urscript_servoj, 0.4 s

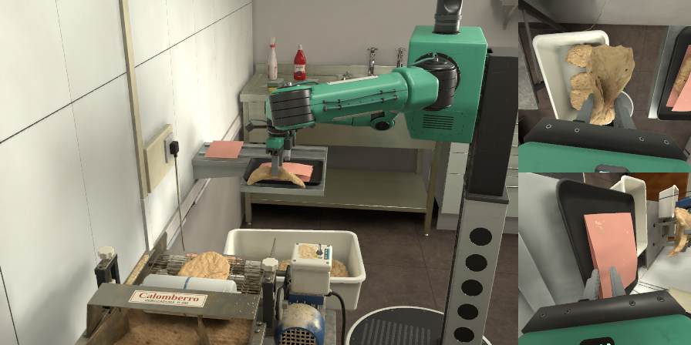R joints 28 30 -25 78 85 -89 6, 594 -211 925, -12 73 -67, -12 66 74, 20. L joints 88 41 -106 111 -99 75 73, 524 164 1024, 1 0 -100, 1 -100 0, 37. Torso joints 793. Base. Camera 79 1673 1680, 29 -87 -39, -95 -31 -1
servoj([0.4963, 0.5256, -0.4333, 1.3561, 1.4793, -1.5548, 0.1059]) # right
rq_move(209) # right
servoj([1.5317, 0.7098, -1.8436, 1.9378, -1.7249, 1.3021, 1.2676]) # left
rq_move(169) # left
set_torso([0.793])
set_base([0.000, 0.000, 0.0000])

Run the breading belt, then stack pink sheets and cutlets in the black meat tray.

servoj([1.5520, 0.6857, -1.8205, 1.9388, -1.6943, 1.3328, 1.3051]) # left
rq_move(172) # left
set_base([0.000, 0.000, -0.0002])
